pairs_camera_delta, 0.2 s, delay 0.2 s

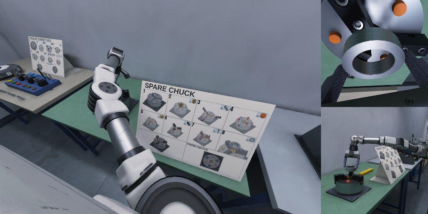R -332 -143 735, -42 64 64, -4 70 -72, 92. Base. Camera 612, 0 -72 -70

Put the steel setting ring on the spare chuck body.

position x=+1 y=-2 z=-3 rotation rx=+0.1 ry=-0.1 rz=+0.1 grip=-10 | base forward=-2 left=+19 turn_left=+0.0
